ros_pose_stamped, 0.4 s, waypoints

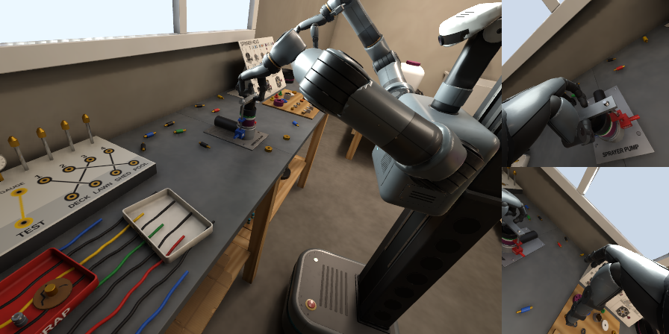R 479 -355 295, 0 0 -100, 100 0 0, 96, tips 17 -13 122, 29 106 123, 6 107 125, -18 107 121. L 590 -69 148, 0 -1 -100, -100 -4 0, 13, tips 17 -25 107, 26 -65 109, 6 -45 63, -14 -43 56. Base. Camera 365 735 442, 18 -80 -57, -94 -30 13
right_pose: {position: {x: 0.4790, y: -0.3555, z: 0.2946}, orientation: {x: -0.707, y: -0.707, z: 0.000, w: 0.000}}
right_gripper: {position: 0.0960}
right_thumb: {thumb_x: 0.0168, thumb_y: -0.0127, thumb_z: 0.1219}
right_index: {index_x: 0.0291, index_y: 0.1060, index_z: 0.1235}
right_middle: {middle_x: 0.0056, middle_y: 0.1070, middle_z: 0.1246}
right_ring: {ring_x: -0.0180, ring_y: 0.1068, ring_z: 0.1211}
left_pose: {position: {x: 0.5900, y: -0.0689, z: 0.1477}, orientation: {x: 0.720, y: -0.694, z: 0.002, w: 0.002}}
left_gripper: {position: 0.0128}
left_thumb: {thumb_x: 0.0168, thumb_y: -0.0254, thumb_z: 0.1075}
left_index: {index_x: 0.0256, index_y: -0.0647, index_z: 0.1091}
left_middle: {middle_x: 0.0056, middle_y: -0.0447, middle_z: 0.0634}
left_ring: {ring_x: -0.0135, ring_y: -0.0427, ring_z: 0.0562}
base: {forward: 0.0000, left: 0.0000, turn_left: 0.000}

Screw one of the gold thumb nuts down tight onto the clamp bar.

right_pose: {position: {x: 0.4790, y: -0.3554, z: 0.2947}, orientation: {x: -0.707, y: -0.707, z: 0.000, w: 0.000}}
left_pose: {position: {x: 0.5701, y: -0.0804, z: 0.1851}, orientation: {x: 0.702, y: -0.712, z: 0.004, w: 0.004}}
left_gripper: {position: 0.0405}
left_thumb: {thumb_x: 0.0168, thumb_y: -0.0074, thumb_z: 0.1167}
left_index: {index_x: 0.0273, index_y: -0.0850, index_z: 0.1192}
left_middle: {middle_x: 0.0056, middle_y: -0.0440, middle_z: 0.0727}
left_ring: {ring_x: -0.0134, ring_y: -0.0407, ring_z: 0.0653}
